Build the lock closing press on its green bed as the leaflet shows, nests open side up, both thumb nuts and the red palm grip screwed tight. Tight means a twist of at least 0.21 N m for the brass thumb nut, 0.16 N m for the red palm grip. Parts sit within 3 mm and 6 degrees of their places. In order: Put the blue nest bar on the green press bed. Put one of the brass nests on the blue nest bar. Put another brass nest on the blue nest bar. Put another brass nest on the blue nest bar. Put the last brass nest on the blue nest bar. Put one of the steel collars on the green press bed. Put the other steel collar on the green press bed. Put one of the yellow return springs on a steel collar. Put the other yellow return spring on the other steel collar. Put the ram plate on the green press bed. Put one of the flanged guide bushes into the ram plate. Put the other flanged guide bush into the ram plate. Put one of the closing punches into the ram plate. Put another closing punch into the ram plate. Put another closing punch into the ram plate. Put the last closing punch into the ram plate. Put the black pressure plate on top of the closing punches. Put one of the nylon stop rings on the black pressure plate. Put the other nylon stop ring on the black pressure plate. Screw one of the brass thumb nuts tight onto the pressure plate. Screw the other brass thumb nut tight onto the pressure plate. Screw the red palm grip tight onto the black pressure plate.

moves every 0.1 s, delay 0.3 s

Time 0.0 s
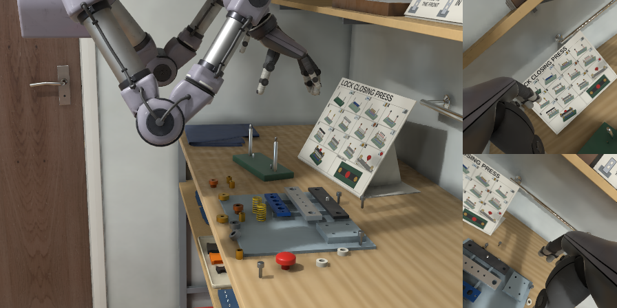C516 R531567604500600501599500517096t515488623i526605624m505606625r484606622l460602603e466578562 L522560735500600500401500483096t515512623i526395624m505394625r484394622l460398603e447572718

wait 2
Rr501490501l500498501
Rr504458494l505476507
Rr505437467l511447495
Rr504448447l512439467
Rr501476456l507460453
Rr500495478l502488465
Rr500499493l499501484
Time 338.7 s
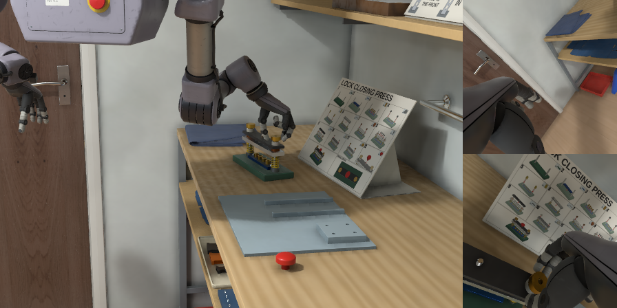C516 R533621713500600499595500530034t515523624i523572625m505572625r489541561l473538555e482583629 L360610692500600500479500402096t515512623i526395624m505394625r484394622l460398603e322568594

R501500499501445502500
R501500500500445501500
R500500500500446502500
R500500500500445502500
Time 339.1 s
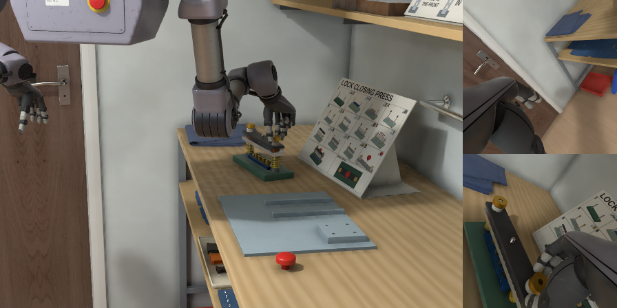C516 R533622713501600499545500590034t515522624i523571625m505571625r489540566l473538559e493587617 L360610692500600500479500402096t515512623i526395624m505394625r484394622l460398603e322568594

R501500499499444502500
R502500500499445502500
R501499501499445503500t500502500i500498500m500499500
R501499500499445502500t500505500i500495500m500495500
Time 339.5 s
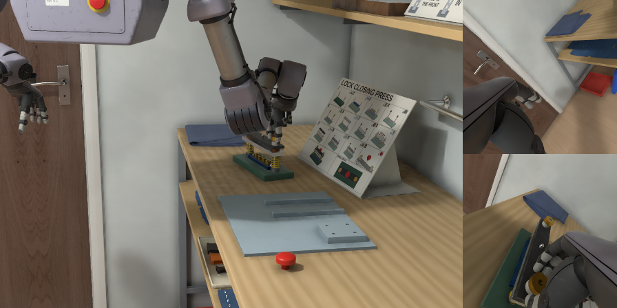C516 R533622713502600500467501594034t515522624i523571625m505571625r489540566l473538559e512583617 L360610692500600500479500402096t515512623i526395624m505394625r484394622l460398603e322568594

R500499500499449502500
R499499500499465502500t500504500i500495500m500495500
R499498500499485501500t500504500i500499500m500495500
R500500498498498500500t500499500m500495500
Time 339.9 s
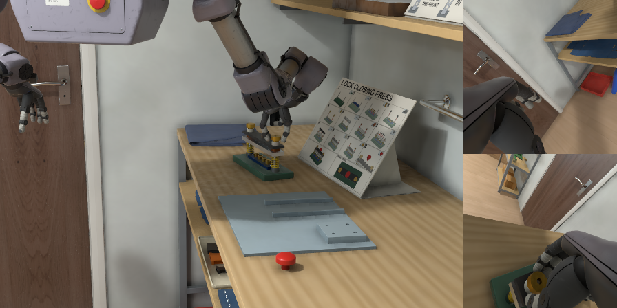C516 R534622713502600500409502541030t515524624i522569625m505570625r489540566l473538559e519572635 L360610692500600500479500402096t515512623i526395624m505394625r484394622l460398603e322569594

R500500499499507500500t500501500i500498500m500501500
R500500499499526500500t501507499i500494499m500498499r500500499
R500501498500545500500t502513497i499493498m500496498r500500497l500500497
R499501498500554500500t502513497m500495498
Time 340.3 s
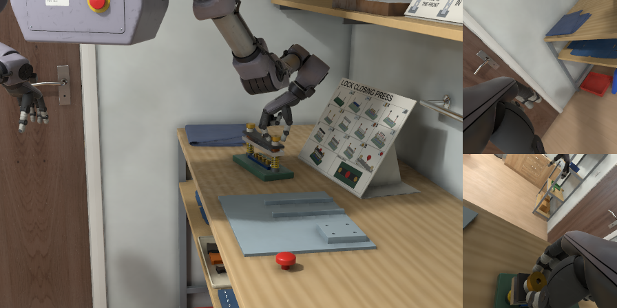C516 R533622713501600500401500511025t515526625i522568626m505565626r489540566l473538559e519565645 L360610692500600500479500402096t515512623i526395624m505394625r484394622l460398603e322569594

R498501499500556500500t502513496i499493498m500494497r500500497
R498501499501557500500t503515496i499492498m500493497r500500497l500500498
R498500499501556500500t503516495m500493497l500500498
R498500500501555500500t504517495i499491497m500492497r500500497l500500498
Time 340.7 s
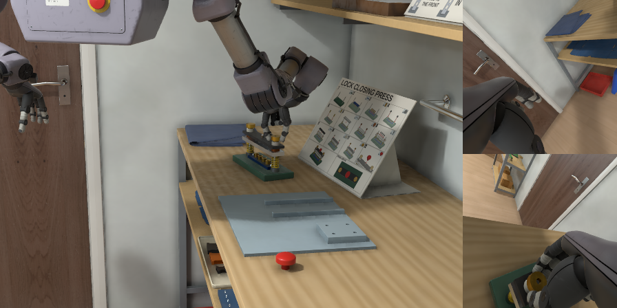C516 R533622713501600499421501562023t514528624i522566625m505565625r489540564l473538557e519575628 L360610692500600500479500402096t515512623i526395624m505394625r484394622l460398603e322568594

R497500500501557499500r500500497l500501498
R497500500500556499500l500501498
R497500501500557499500r500501497l500501498
R498500501500556499500
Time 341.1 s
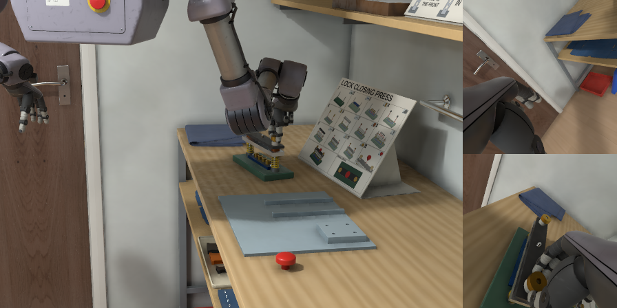C516 R533622713500600499492501600022t513528624i522566625m505565625r489540561l473538555e508585615 L361610692500600500479500402096t515512623i526395624m505394625r484394622l460398603e322568594

R498500501500555499500
R498499502500556499500i499490498r500501499l500501499
R498499502500556498500
R498499502499557498500
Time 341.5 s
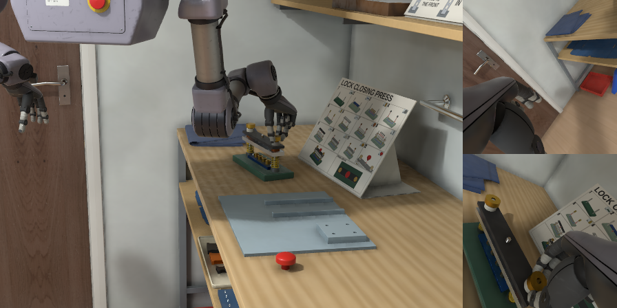C516 R533622713499600500567501574022t514529624i522566625m505565625r488541557l473539552e488587620 L360610692500600500479500402096t515512623i526395624m505394625r484394622l460398603e322569594

R499499502499556499500
R500499502500555499500
R500498502500553499500
R500498502499535499500
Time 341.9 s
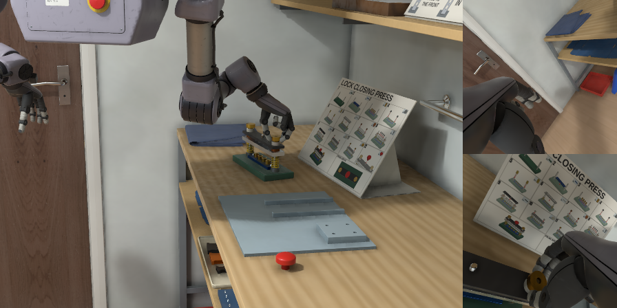C516 R533622713500600500600500500022t514529624i522567626m505565625r488542556l472540551e482581635 L360610692500600500479500402096t515512623i526395624m505394625r484394622l460398603e322569594

R500498501t505516495r500501500
hold
hold
Rt502512497i499492498m500494498
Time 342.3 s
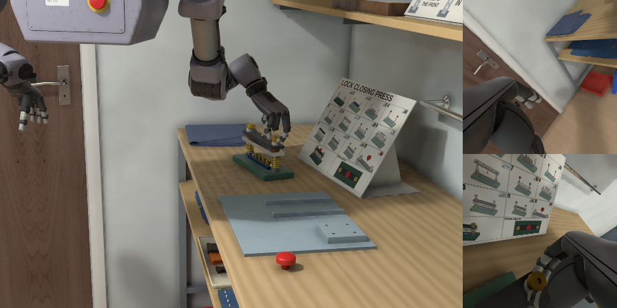C516 R533622713501600500578499437022t514529624i522566626m505565625r488542556l472540551e486569652 L360610692500600500479500402096t515512623i526395624m505394625r484394622l460398603e322569594

R501498501500498500500t500504499i500497499m500498499
R501498501500495500500t499500500i500501500m500501500
R500499501500490500500t500499500
R500500502500473501500i500501500m500501500
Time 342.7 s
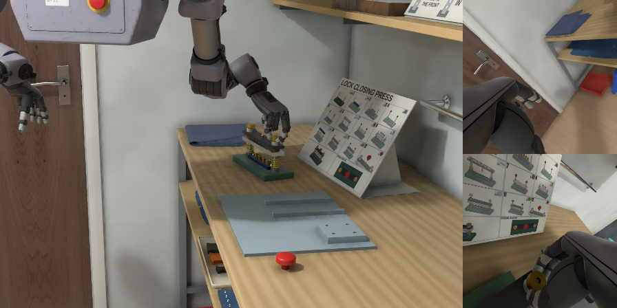C516 R533622713501600499577499436022t516528624i522567626m505564625r488543556l472540551e487569652 L360610692500600500479500402096t515512623i526395624m505394625r484394622l460398603e322568594

R499501501500455501500t500499500i500501500m500501500
R499501499500447501500t500497500i500503500m500502500
R499501499500446500500t500496500i500504500m500503499
R500501500501446500500t500497500m500503499
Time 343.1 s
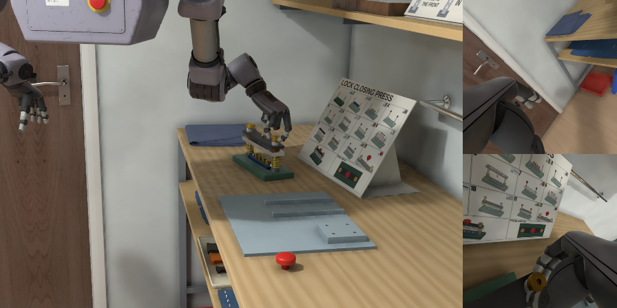C516 R533621713500600500588500453026t515527624i522568626m505567625r488543556l472540551e485573648 L360610693500600500479500402096t515512623i526395624m505394625r484394622l460398603e322568594

R500501499501445500500
R500501499500446501500m500501500r500498503l500499503
R500500499500446501500i500499500r500498506l500498505
R501500499501445501500m500500501r500497507l501498506
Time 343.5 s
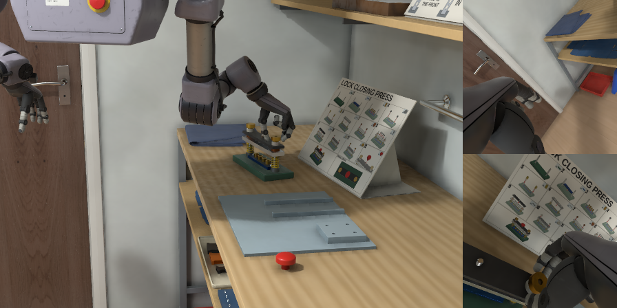C516 R533622713500600499595500530033t515523624i523572626m505570625r488543556l472540551e482583629 L360610692500600500479500402096t515512623i526395624m505394625r484394622l460398603e322568594

R501501499501445501500r500499506l500499505
R500501500500445502500r500500504
R500500500500444502500l500500502
R501500500499445502500
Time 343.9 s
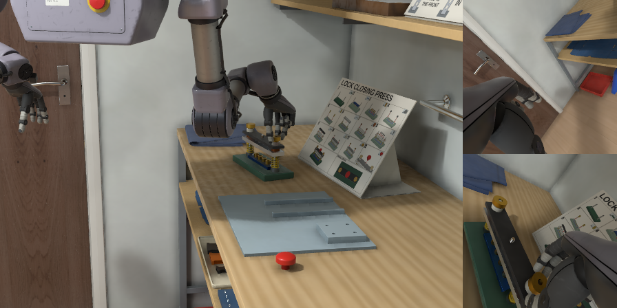C516 R533622713501600499545500589033t515523624i523572626m505571625r489540561l473538556e493587617 L360610692500600500479500402096t515512623i526395624m505394625r484394622l460398603e322568594

R501500499499445502500r500500501
R501499500499446503500
R501499500499446503500t500501500i500496500m500498500
R501499500499446502500t500505500i499493500m500495500
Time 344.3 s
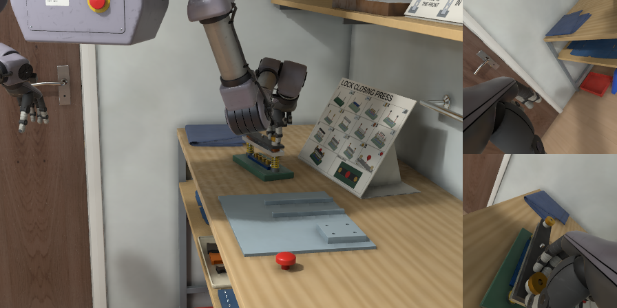C516 R533622713502600499466501594033t515523624i523571626m505571625r489540565l473538559e512583617 L360610692500600500479500402096t515512623i526395624m505394625r484394622l460398603e322568594

R500499500499448502500m500495500
R499499500499466502500t500504500i500495499m500495500
R499499499499485501500t500499500i500498499m500494500
R500500498499498500500m500494500
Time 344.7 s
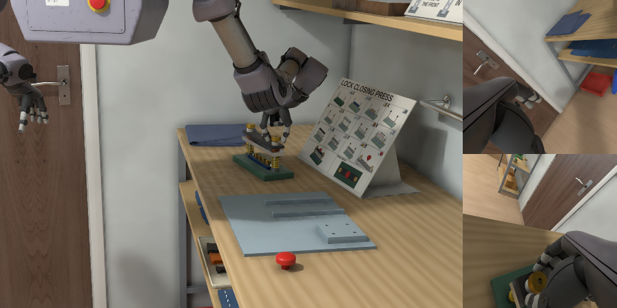C516 R533622713502600500409501541029t515524624i522568626m505569626r489540566l473538559e519572635 L360610692500600500479500402096t515512623i526395624m505394625r484394622l460398603e322569594

R500500499499507500500t500503499i500496499m500499499
R501500499499526500500t501511498i499493499m500497498r500500498l500500499
R501501499499545500500t502518496i499491498m500494497r500500497l500500497
R500501498499554500500t503519495i499490497m500492497
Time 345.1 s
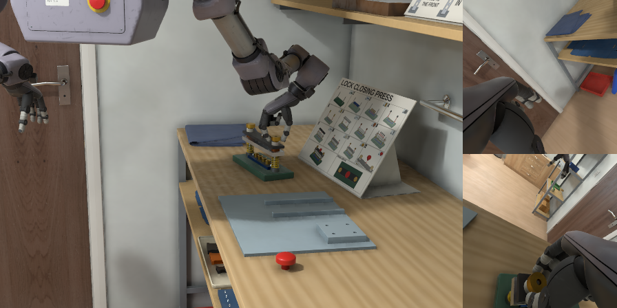C516 R533622713500600501401500511025t515525625i522566626m505564626r489540566l473538559e519566644 L360610692500600500479500402096t515512623i526395624m505394625r484394622l460398603e322569594

R499501498500557500500r500500497
R498501498501557500500r500500497l500500498
R498501498501556500500l500500498
R497501499501556500500r500500497l500500498
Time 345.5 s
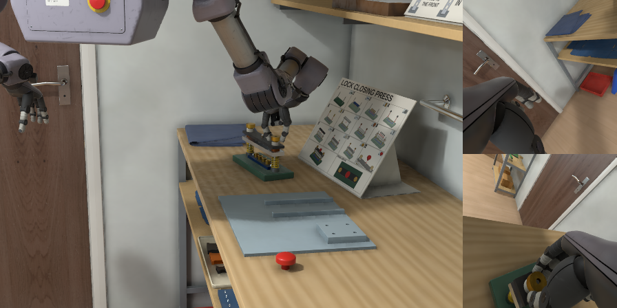C516 R533622713501600499421501562022t514528624i522565626m505564625r489540563l473538557e519575629 L360610692500600500479500402096t515512623i526395624m505394625r484394622l460398603e322568594

R497500499500557499500l500501498
R497500500500557499500
R497500500500556499500t505516495i499489497r500501498l500501498
R497500500500557499500
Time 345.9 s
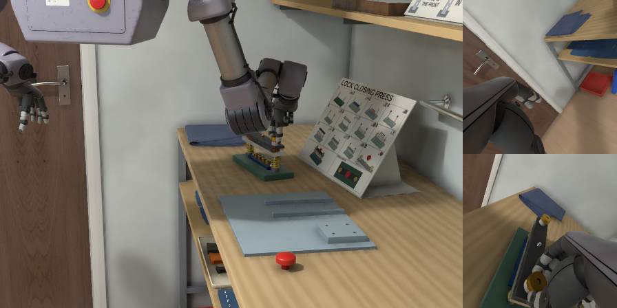C516 R533622713500600499481501598022t513528624i522566626m505564625r489540561l473538555e508585615 L361610692500600500479500402096t515512623i526395624m505394625r484394622l460398603e322568594

R497500501500556499500
R497500502500557499500r500501498l500501499
R498500502500556499500
R498499502500557499500
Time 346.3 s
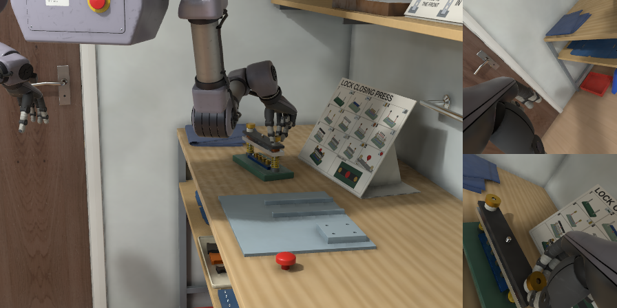C516 R533622713500600499567501574022t514528624i522566626m505564625r488541558l473539553e488587620 L360610692500600500479500402096t515512623i526395624m505394625r484394622l460398603e322569594

R498499502500557499500
R499499502500556499500
R499498502500552499500
R500498502499534499500
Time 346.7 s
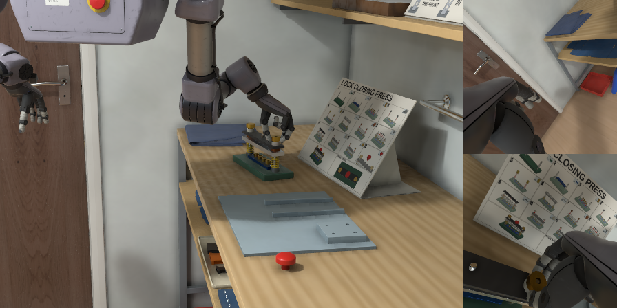C516 R533622713500600500600500501022t515528624i522566626m505563625r488542556l472540552e482581635 L360610692500600500479500402096t515512623i526395624m505394625r484394622l460398603e322569594

R500498502499513500500
hold
hold
R500498501500499500500t503512497i499491498m500494497r500501500
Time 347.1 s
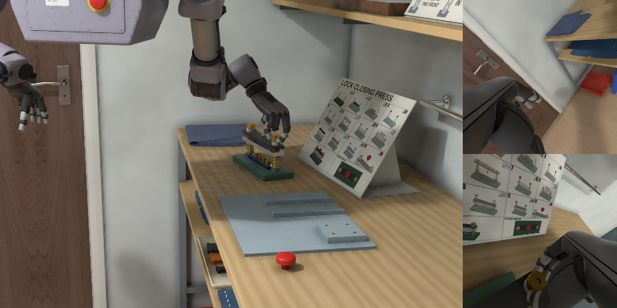C516 R533622713501600500578499438022t515528624i522566626m505563625r488542556l472540552e486569651 L360610692500600500479500402096t515512623i526395624m505394625r484394622l460398603e322569594

R500498501500498500500t501504499i500497499m500498499
R500499501500495500500t500499500i500501500m500501500r500499500
R500499501500490500500r500499500
R500499502501473501500t500499500i500501500m500501500
